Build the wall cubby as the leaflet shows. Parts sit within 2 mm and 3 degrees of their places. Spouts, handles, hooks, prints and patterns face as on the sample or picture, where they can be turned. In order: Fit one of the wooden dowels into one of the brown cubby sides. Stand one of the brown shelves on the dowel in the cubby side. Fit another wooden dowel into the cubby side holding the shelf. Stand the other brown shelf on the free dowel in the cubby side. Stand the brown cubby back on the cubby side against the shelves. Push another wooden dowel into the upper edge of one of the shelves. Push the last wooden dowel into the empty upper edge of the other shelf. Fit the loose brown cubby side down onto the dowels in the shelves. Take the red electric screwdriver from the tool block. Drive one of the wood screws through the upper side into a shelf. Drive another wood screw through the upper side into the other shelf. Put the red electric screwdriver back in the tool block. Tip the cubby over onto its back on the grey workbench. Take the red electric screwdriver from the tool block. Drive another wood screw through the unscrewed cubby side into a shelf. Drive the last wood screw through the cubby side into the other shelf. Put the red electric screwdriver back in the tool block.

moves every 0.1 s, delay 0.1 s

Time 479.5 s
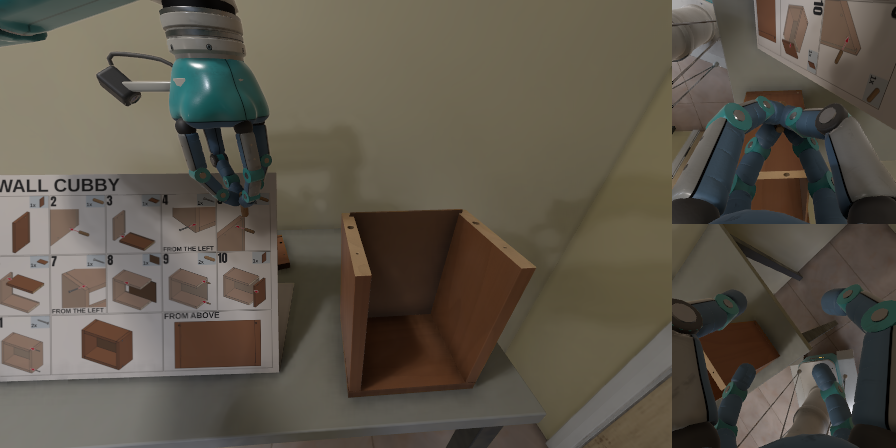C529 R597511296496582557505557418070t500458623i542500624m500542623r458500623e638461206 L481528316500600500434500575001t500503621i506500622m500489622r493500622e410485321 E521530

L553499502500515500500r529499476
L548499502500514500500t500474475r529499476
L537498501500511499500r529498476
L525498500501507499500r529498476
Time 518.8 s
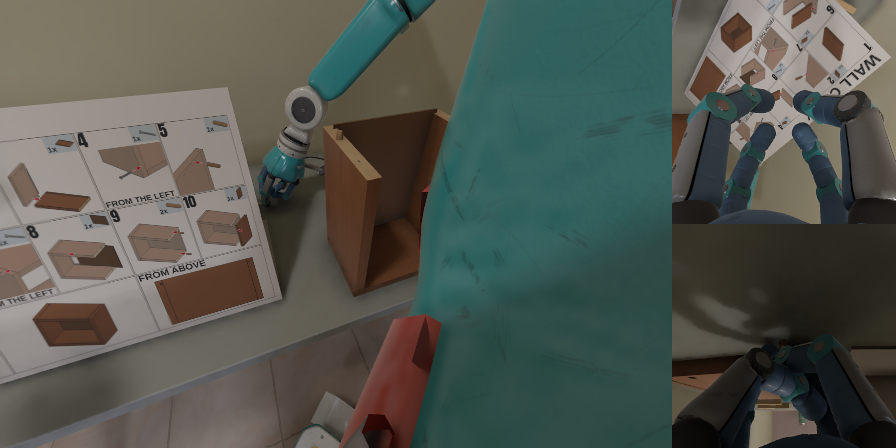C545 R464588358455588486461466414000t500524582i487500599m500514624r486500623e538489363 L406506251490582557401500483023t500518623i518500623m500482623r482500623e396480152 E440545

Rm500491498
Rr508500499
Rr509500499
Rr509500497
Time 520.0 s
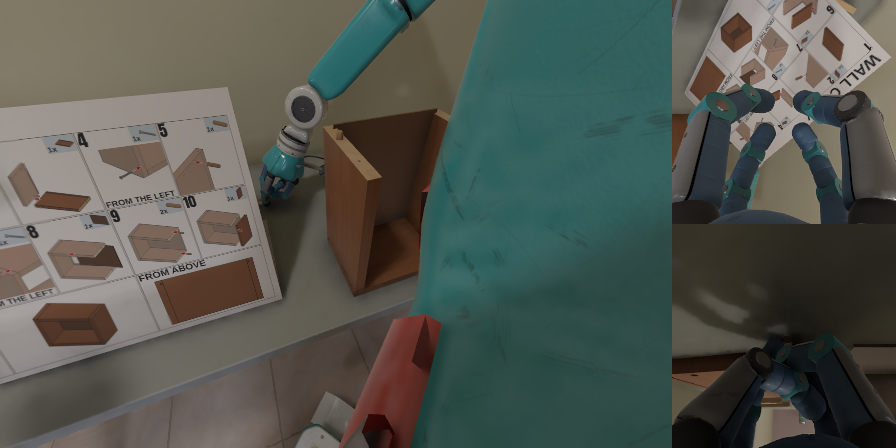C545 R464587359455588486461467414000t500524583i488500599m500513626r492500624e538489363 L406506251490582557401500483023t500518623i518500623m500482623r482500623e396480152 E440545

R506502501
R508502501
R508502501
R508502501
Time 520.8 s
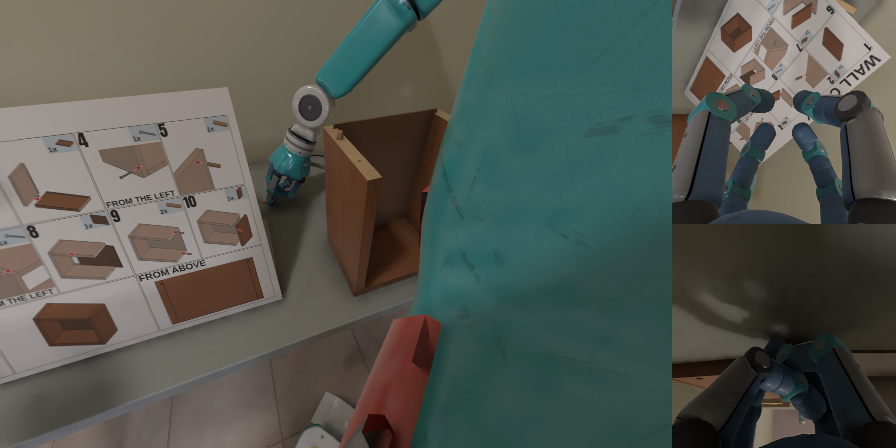C545 R467587360454588486461466414000t500524583i488500599m500515627r494500622e542489363 L406506251490582557401500483023t500518623i518500623m500482623r482500623e396480152 E440545

hold
Rr502500499
Rr504500498
R503502500r506500497
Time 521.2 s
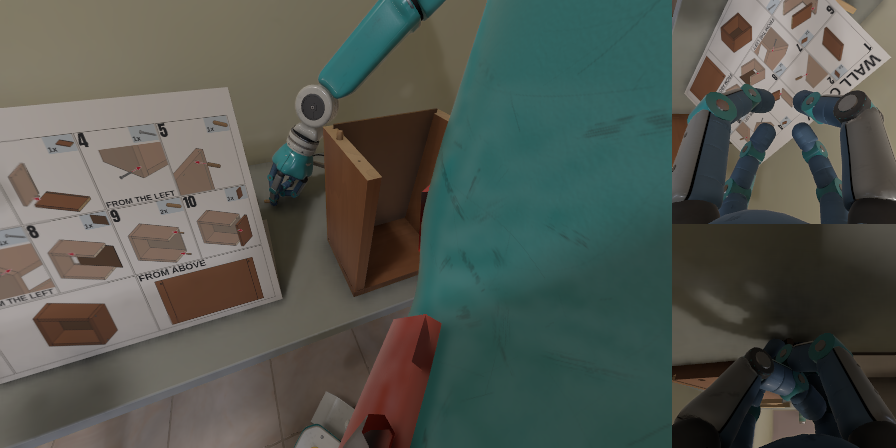C545 R468587360455588486461466414000t500524583i488500599m500515627r493500623e542489363 L406506251490582557401500483023t500518623i518500623m500482623r482500623e396480152 E440545

R506501501r507500497
R509501502r509500496
R511501503r510500495
R511501503r511500494
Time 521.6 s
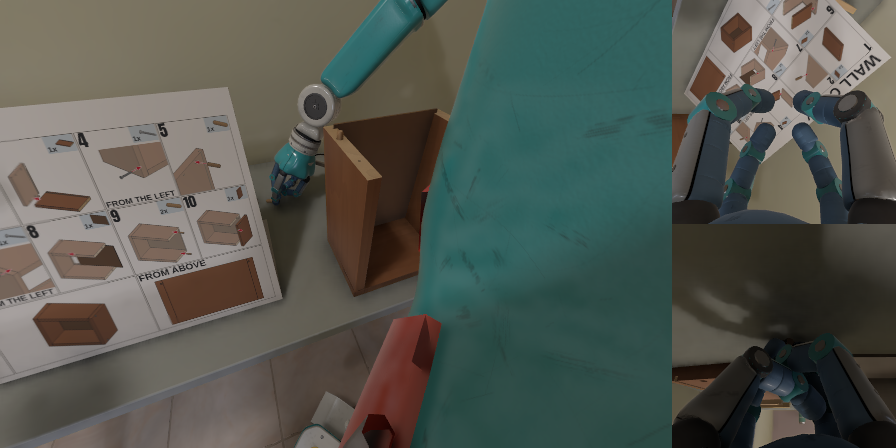C545 R470587361455588486461466414000t500524583i488500599m500515627r493500623e544488363 L406506251490582557401500483023t500518623i518500623m500482623r482500623e396480152 E440545

R512501503r512500494
R512501503r513500493
R512501503r513500492
R513501503
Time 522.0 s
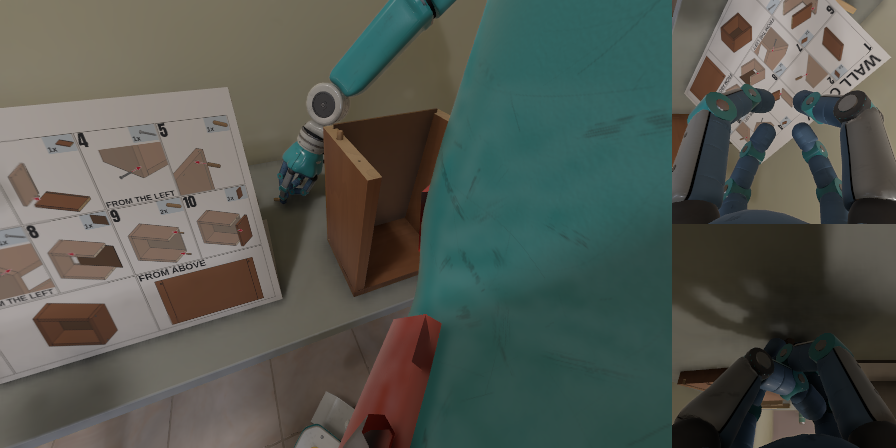C545 R474587362455588486461466414000t500524583i488500599m500515627r494500623e548488364 L406506251490582557401500483023t500518623i518500623m500482623r482500623e396480152 E440545

R513501503r513500491
R512501503r513500491
R512501503
R512501504r500500501
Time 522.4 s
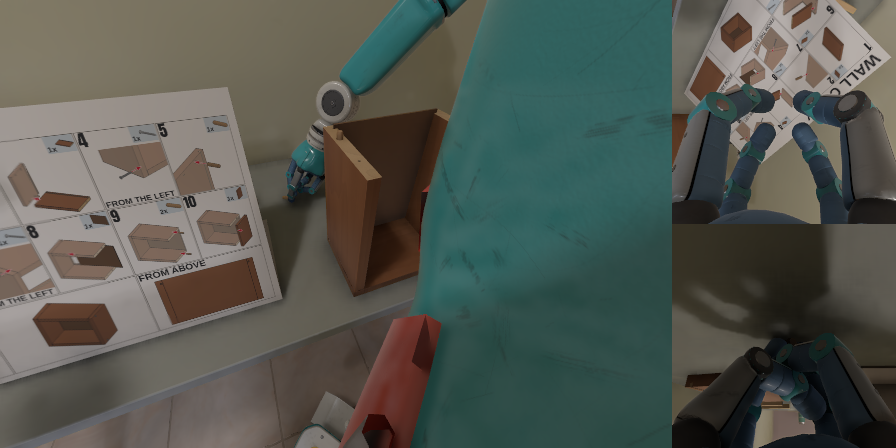C545 R479587363455588486461466414000t500524583i488500598m500516627r495500621e551487363 L406506251490582557401500483023t500518623i518500623m500482623r482500623e396480152 E440545

R512501504r499500502
R512501503r499500502
R512501503
R512501503r505500498
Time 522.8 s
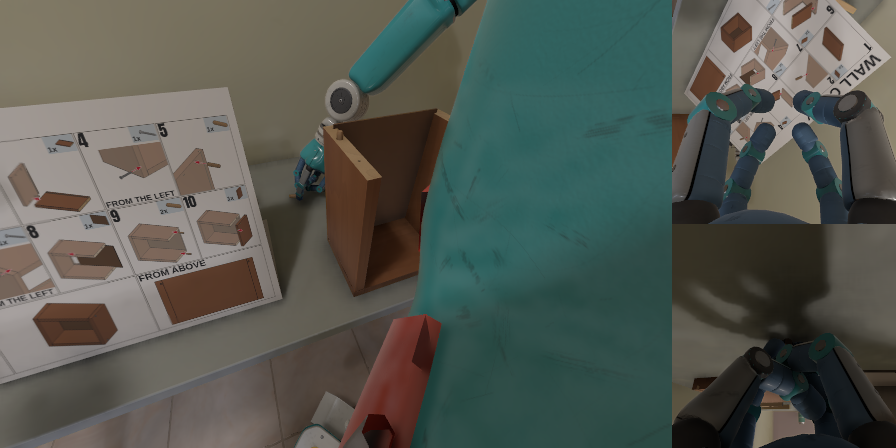C545 R483587365455588486461466414000t500524583i488500599m500514626r491500624e555487363 L406506251490582557401500483023t500518623i518500623m500482623r482500623e396480152 E440545

R508501502r508500496
Rm500491498r511500494
Rr512500493
Rr512500493
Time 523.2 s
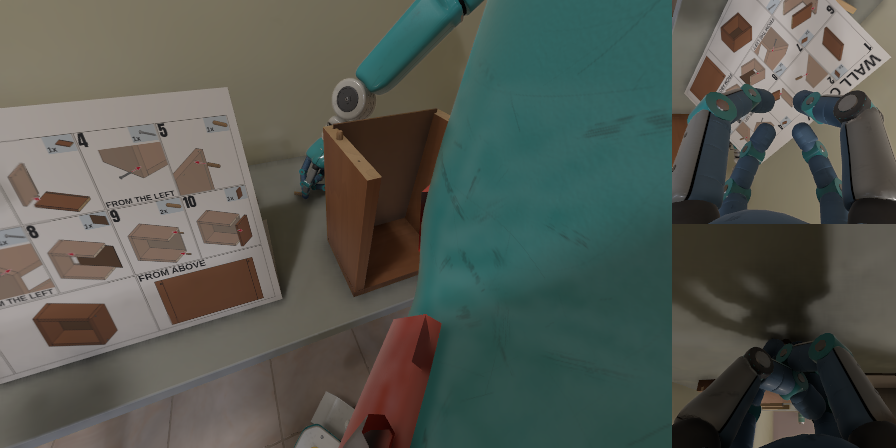C545 R485587366455588486461467414000t500523583i488500599m500514627r493500623e556487363 L406506251490582557401500483023t500518623i518500623m500482623r482500623e396480152 E440545

Rm500490497r512500492
Rr513500492
Rr513500492
Rr513500492
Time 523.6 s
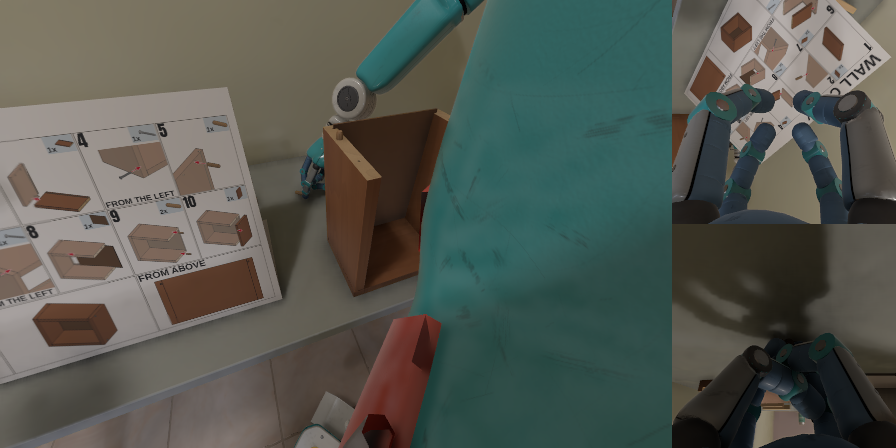C545 R485587366455588486461467414000t500523583i488500599m500515627r494500622e556487363 L406506251490582557401500483023t500518623i518500623m500482623r482500623e396480152 E440545

Rr514500492
Rr513500492
hold
R501501498r513500493
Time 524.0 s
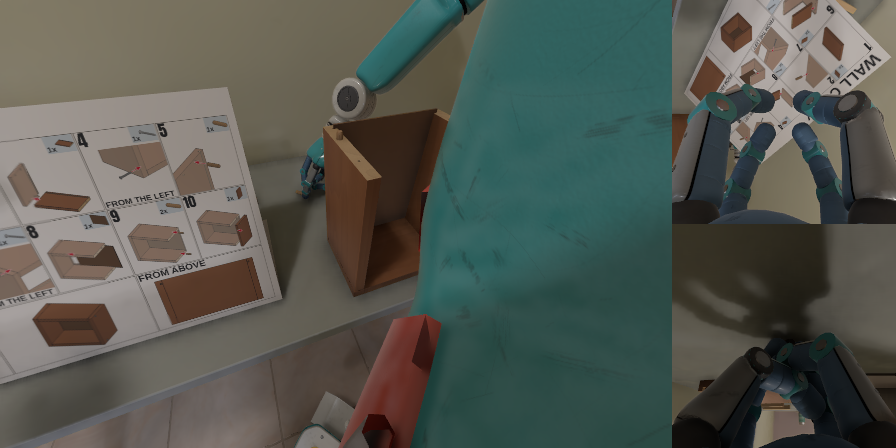C545 R485587366455588486461467414000t500523583i489500599m500515627r495500622e556487363 L406506251490582557401500483023t500518623i518500623m500482623r482500623e396480152 E440545

Rm500499500r504500496
Rm500502499r493500500
Rm500505499
Rm500507499r493500500
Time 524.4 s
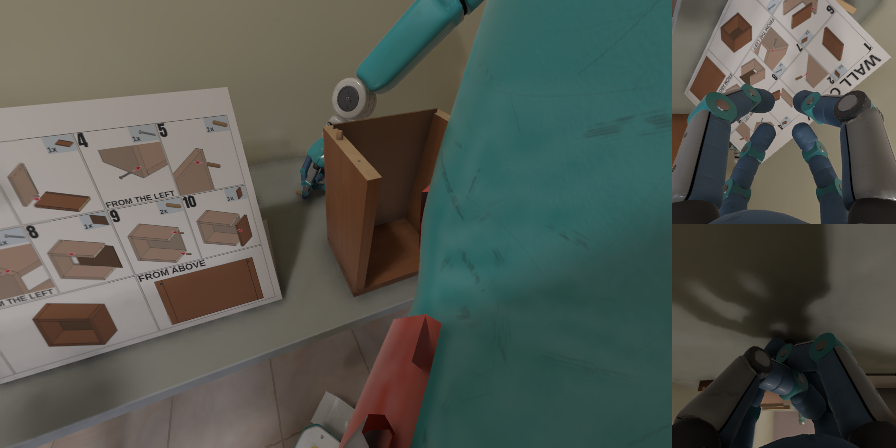C545 R485587366455588486461467414000t500524583i488500599m500517627r491500621e556487363 L406506251490582557401500483023t500518623i518500623m500482623r482500623e396480152 E440545

Rm500505499r492500500
Rm500502500r490500502
Rm500498500r492500502
Rm500497499
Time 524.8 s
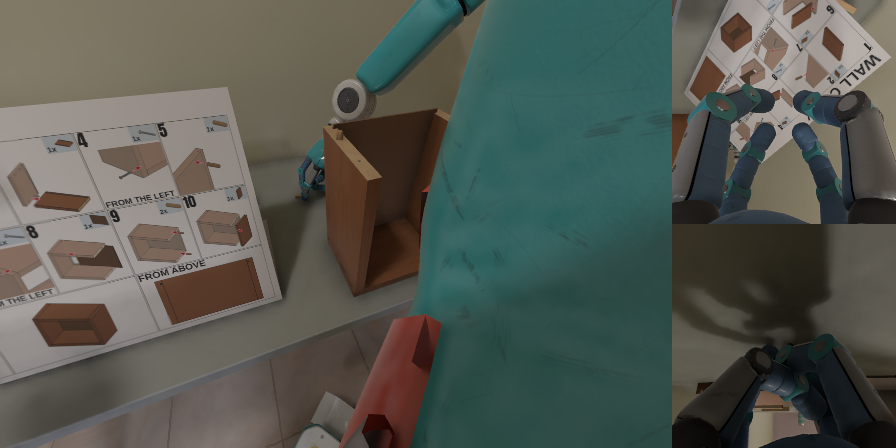C545 R485588366455588486461467414000t500524582i488500599m500521626r483500622e556487363 L406506251490582557401500483023t500518623i518500623m500482623r482500623e396480152 E440545

Rm500498498
Rm500500498
Rm500500498
hold
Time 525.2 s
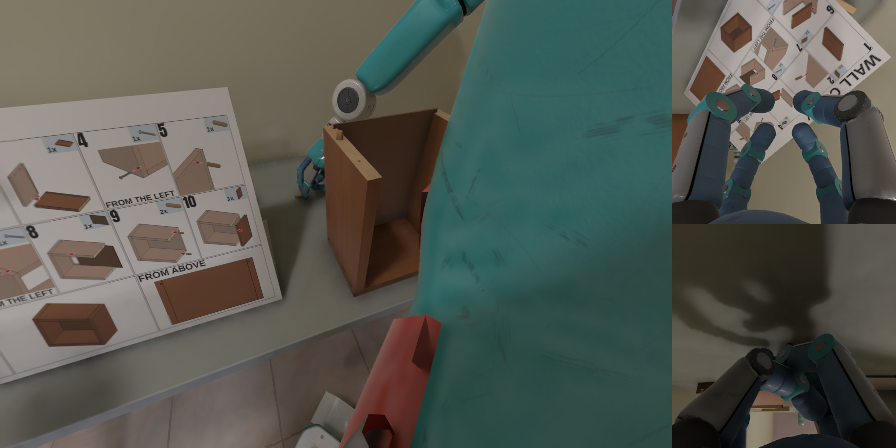C545 R485588366455588486461467414000t500524583i488500599m500519624r480500623e556487363 L406506251490582557401500483023t500518623i518500623m500482623r482500623e396480152 E440545

Rm500500499
hold
R501493500m500501500e498492502
R500486500e499486503
R499485499502498497500e496486503
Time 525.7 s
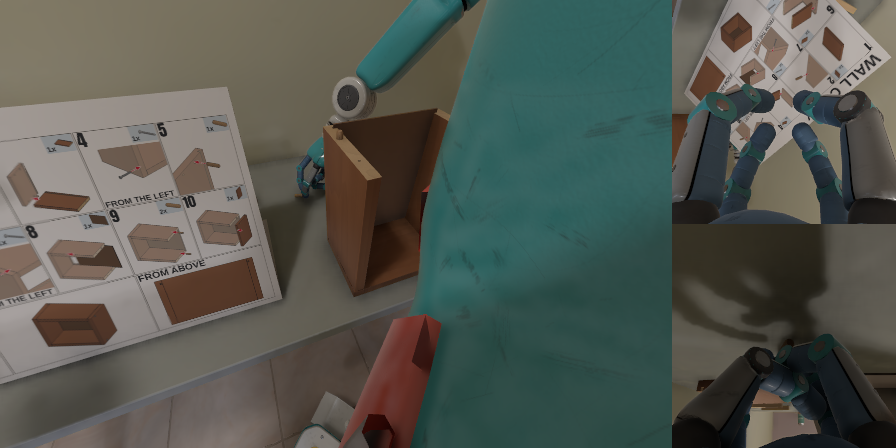C545 R485585366455588486461467414000t500524583i488500599m500519623r480500623e556483363 L406505251490582557401500483023t500518623i518500623m500482623r482500623e396480152 E440545

R499489498503496492500e487485504
R497492499504495490500e482487504
R496495499505494490500e484494502
R497496499505494490500e485497501
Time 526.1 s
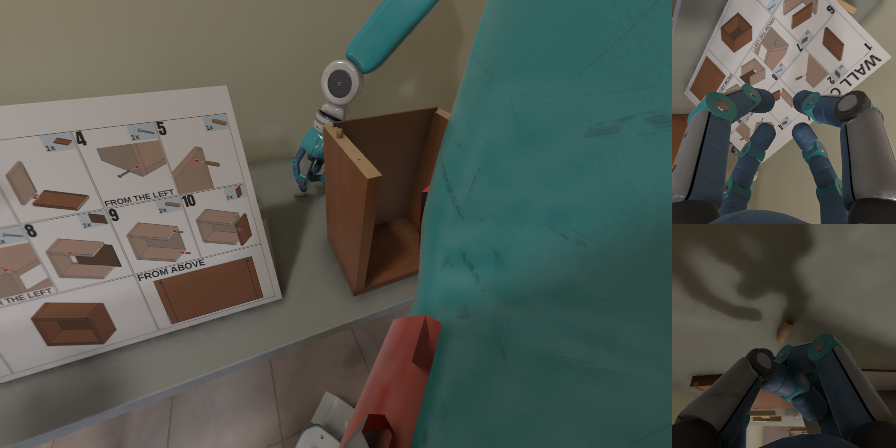C545 R485582365468594488464477410000t500524583i488500599m500520623r480500623e550479365 L406505251490582557401500483023t500518623i518500623m500482623r482500623e396480152 E440545

R497497499505494489500e483498501
R497497498505494489500
R497497498505494489500
R497496499505494490500
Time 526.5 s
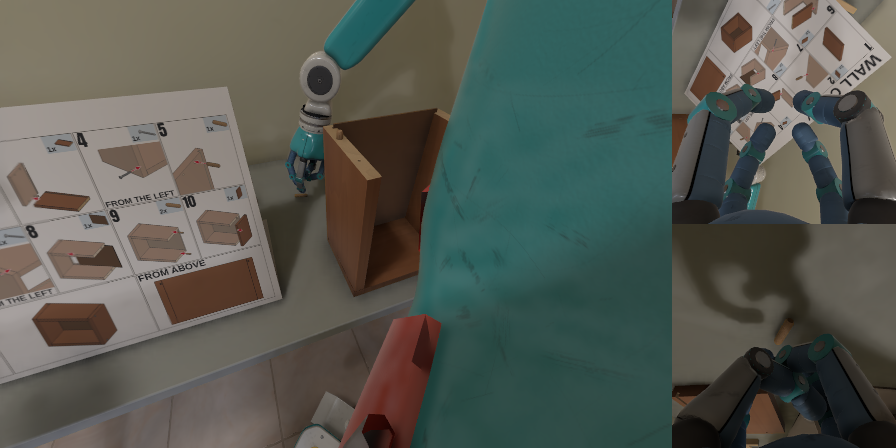C545 R483581365487599494471490405000t500524583i487500598m500520623r480500623e543478365 L406506251490582557401500483023t500518623i518500623m500482623r482500623e396480152 E440545

R497496499506494490500
R497497499505495491500
R497498498503496492500
R500498499502497495500
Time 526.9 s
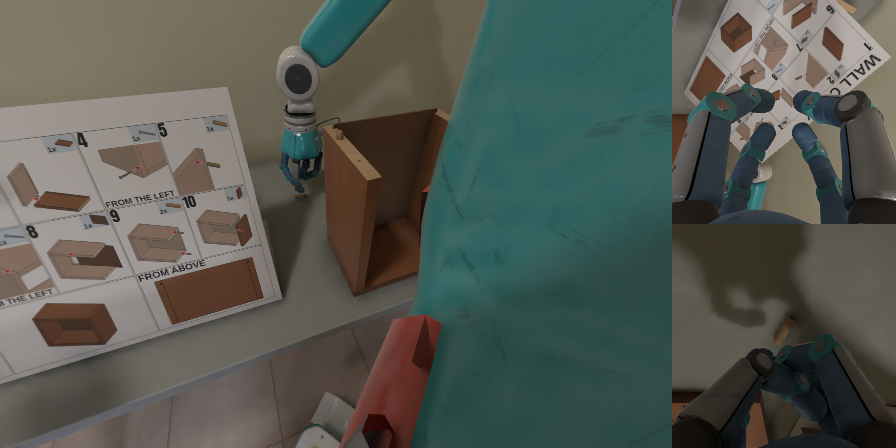C545 R482581364498600499476499403000t500524582i488500599m500520623r480500623e536478365 L406506251490582557401500483023t500518623i518500623m500482623r482500623e396480152 E440545

hold
hold
Rt500499503
R500499500t500495511i503500505m500505502r492500503
Rt500475532i534500526m500521504r476500506
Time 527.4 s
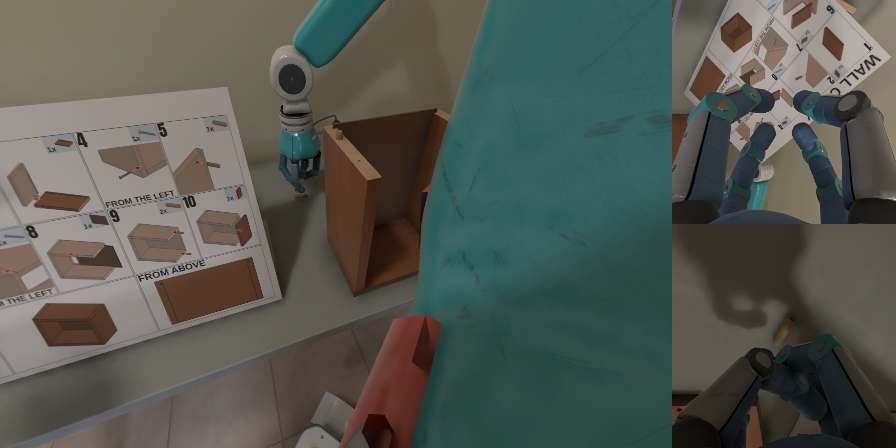C545 R482581364500600500478500402000t500524583i487500599m500520623r480500623e535478365 L406506251490582557401500483023t500518623i518500623m500482623r482500623e396480152 E440545

Rt500436544i579500525m500539503r444500498
Rt500420534i596500507m500546498r439500489
Rt500432513i580500488m500536496r452500484
Rt500458497i542500485r474500486
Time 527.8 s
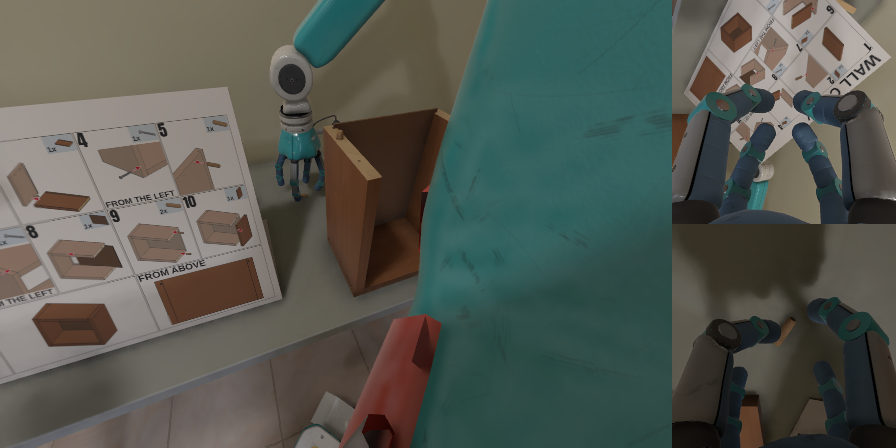C545 R482581365500600500478500403086t500459628i564500627m500559627r425500623e535478365 L406506251490582557401500483023t500518623i518500623m500482623r482500623e396480152 E440545

Rt500478495i516500490r489500492
Ri509500493r493500495
Rt500498498i507500494m500499499r492500493
R501500499500498500500t500511499m500490499
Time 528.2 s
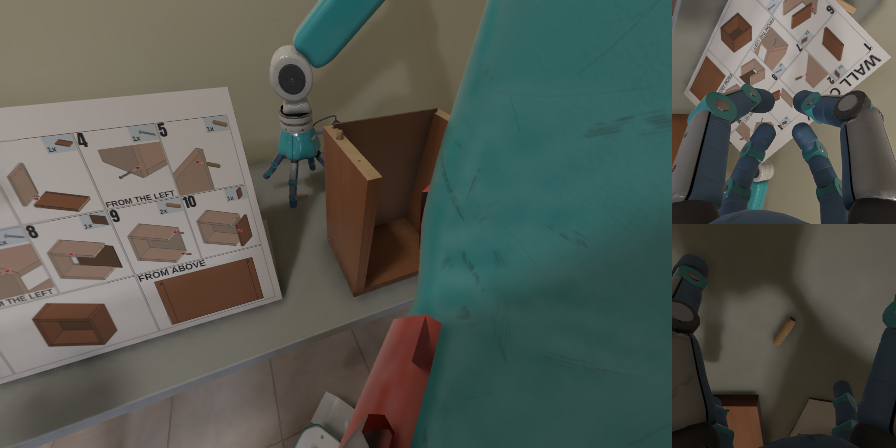C545 R482581365500600500478500403126t500428624i593500612m500572624r410500614e535478365 L406506251490582557401500483023t500518623i518500623m500482623r482500623e396480152 E440545

R500501499500496500500t500512500i502500498m500489500
R500502499500494500500t500511500m500489500
R500502498500493500500t500507500m500489500
R500503498500494500500t500505500m500489500
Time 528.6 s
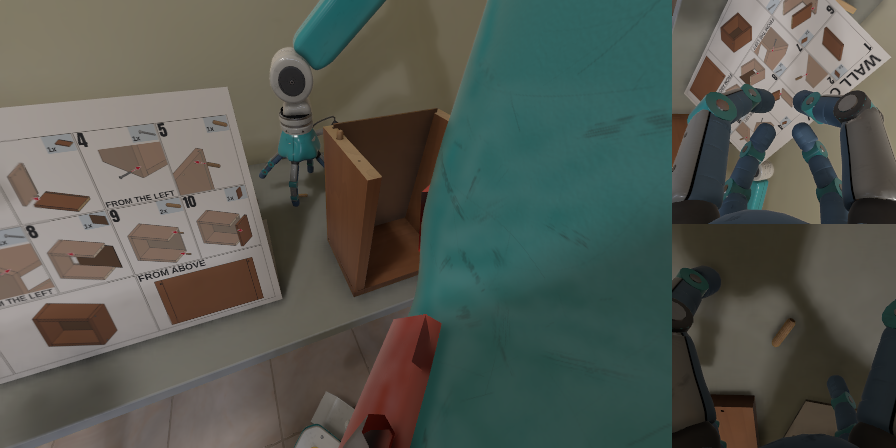C545 R482582364500600500484500401105t500441623i594500610m500560624r404500609e535479365 L406506251490582557401500483023t500518623i518500623m500482623r482500623e396480152 E440545

R500503498500494500500t500505500m500490500
R500502499500494500500t500505500m500489500
R500502499500494500500t500506500m500489498
R501502499500494500500t500507500m500489495
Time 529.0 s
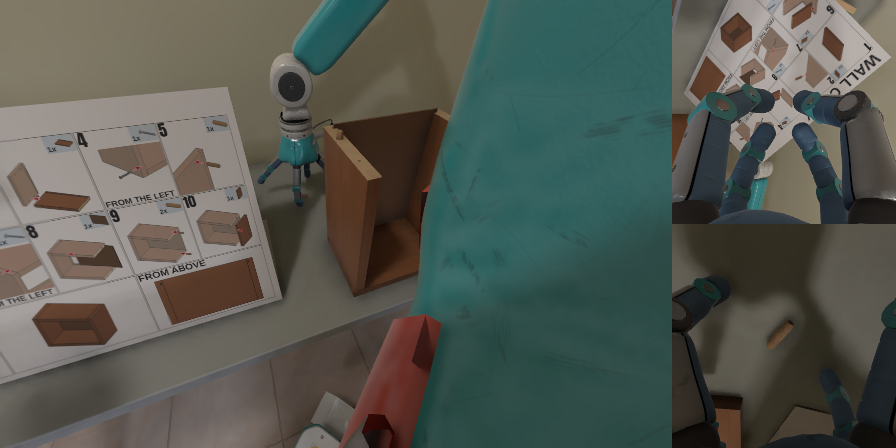C545 R482584364500600500495500400083t500449624i594500610m500546623r404500608e534480364 L406506251490582557401500483023t500518623i518500623m500482623r482500623e396480152 E440545

R501502499500494500500t500508500m500488491
R500502499500494500500t500508498m500488489
R500502498500494500500t500507496m500489492
R501501499500496500500t500509494m500489496
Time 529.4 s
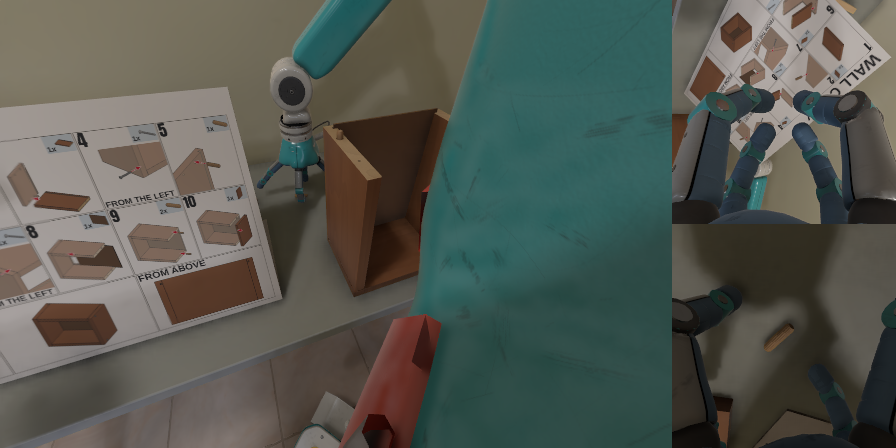C545 R482585363500600500503500400061t500457623i594500610m500532614r404500608e533481364 L406506251490582557401500483023t500518623i518500623m500482623r482500623e396480152 E440545

R501500499t500511491m500490499
Rt500512491m500488499e497498500
Rt500510494m500494500
Rt500507497m500494500
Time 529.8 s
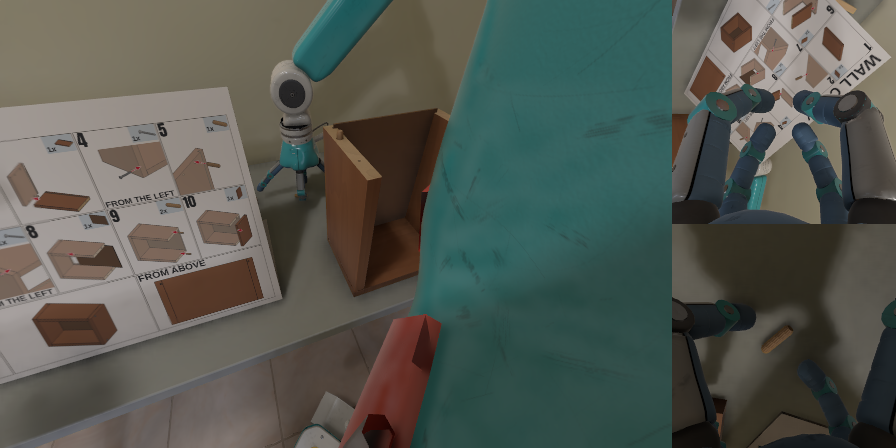C545 R482585363500600500505500400034t500472612i594500610m500519611r404500608e532480364 L406505251490582557401500483023t500518623i518500623m500482623r482500623e396480152 E440545

Rt500505499m500497500
Rt500505500
Rt500505500
R500498500t500506500
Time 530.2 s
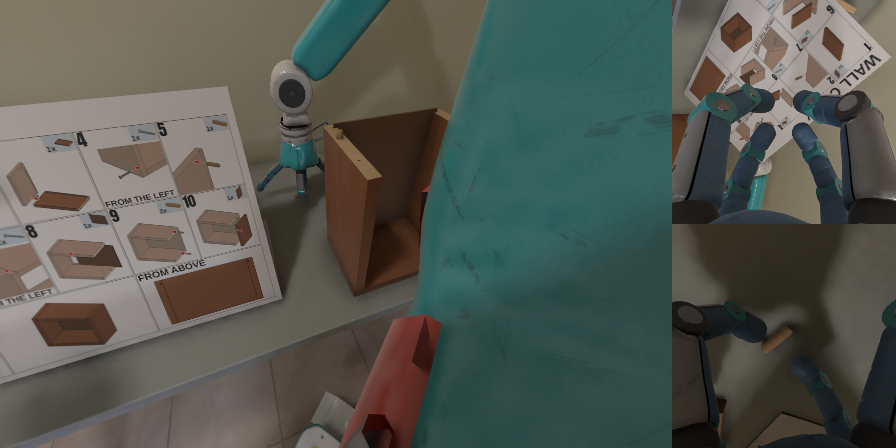C545 R482585363500600500505500400026t500477611i594500610m500517611r404500608e532480364 L406505251490582557401500483023t500518623i518500623m500482623r482500623e396480152 E440545

Rt500505500
Rt500500499m500498499
Rt500502498i501500499m500494497r502500502
Rt500501500i502500498m500499500r499500500
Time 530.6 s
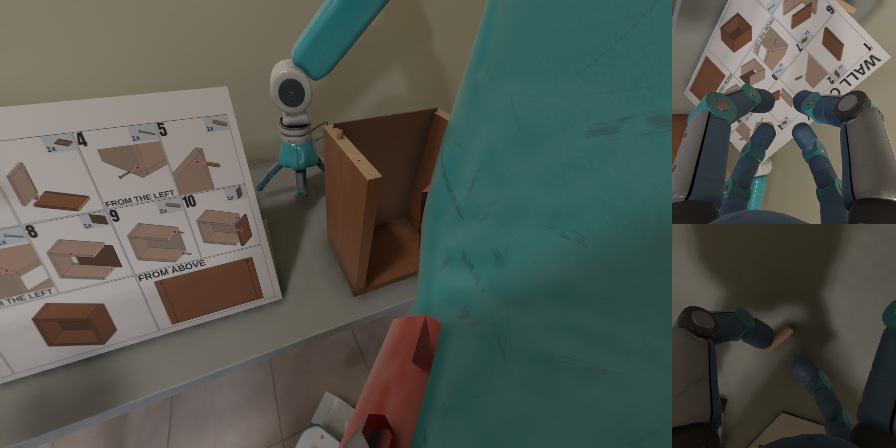C545 R482585363500600500505500400021t500481611i595500610m500516611r404500608e532480364 L406505251490582557401500483023t500518623i518500623m500482623r482500623e396480152 E440545

Rt500503499i501500499m500497498r501500501
Rt500501501i503500497m500503501r499500499
Rm500503501
Rr497500497
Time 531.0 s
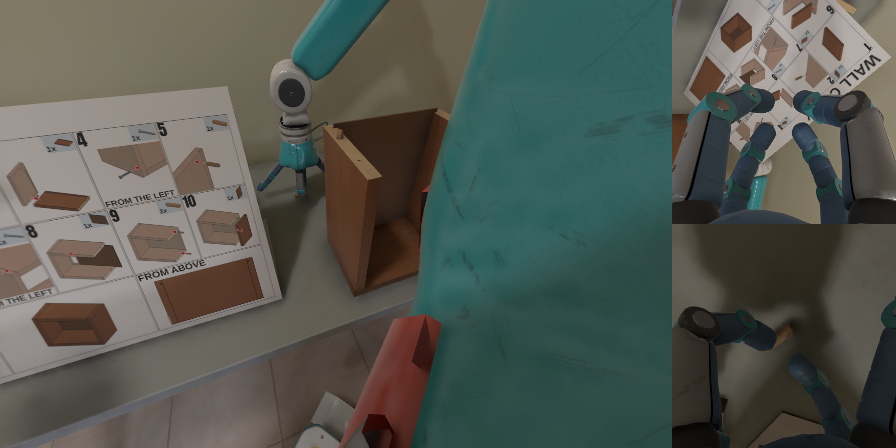C545 R482585363500600500505500400017t500484611i594500610m500515610r406500610e532480364 L406505251490582557401500483023t500518623i518500623m500482623r482500623e396480152 E440545

Rr497500497
hold
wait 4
R500502499
R500505499
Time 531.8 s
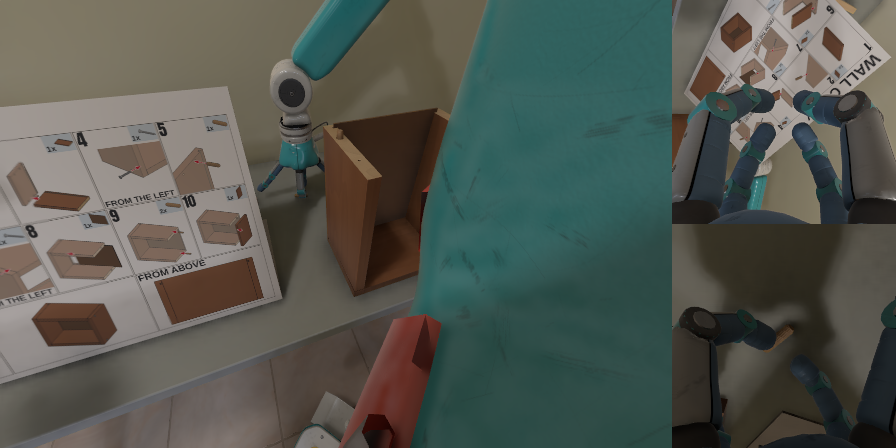C545 R482586363500600500505500400019t500483611i594500610m500516611r406500610e532481364 L406505251490582557401500483023t500518623i518500623m500482623r482500623e396480152 E440545

R501507500
R501506500
R501506499
R501506499
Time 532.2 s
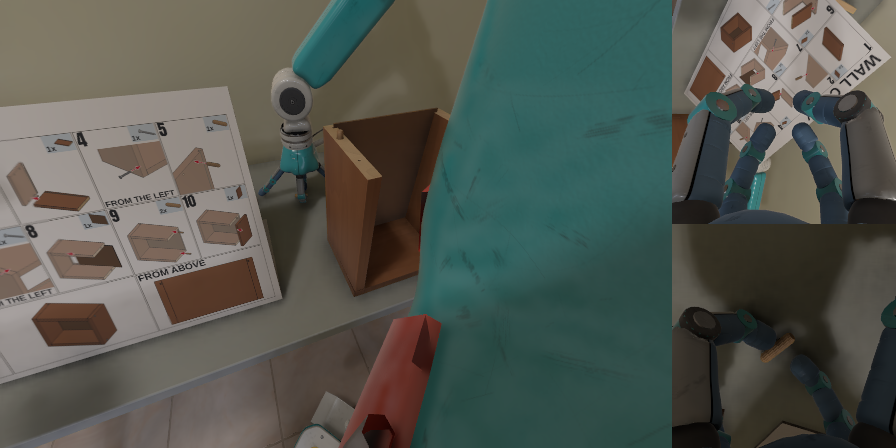C545 R482589363500600500505500400019t500483611i594500610m500516611r406500610e531483363 L406505251490582557401500483023t500518623i518500623m500482623r482500623e396480152 E440545

R501504500
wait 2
R500500500
R500501500
hold
Rt500500501
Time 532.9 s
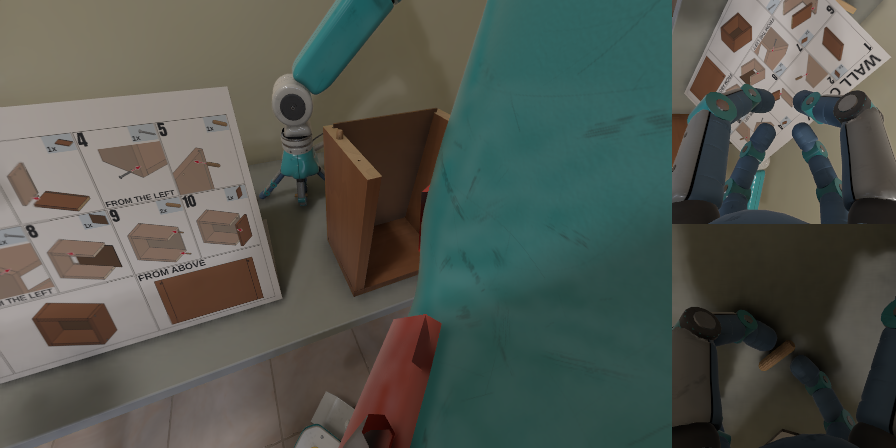C545 R482590363500600500505500400018t500484611i594500610m500516610r406500610e531484363 L406505251490582557401500483023t500518623i518500623m500482623r482500623e396480152 E440545

Rm500500501
hold
Rt500503501i502500498m500497501r498500498
Rt500504501m500496501
Rm500496501
Rt500504500m500496500
Rt500504500m500495500
Rt500504500
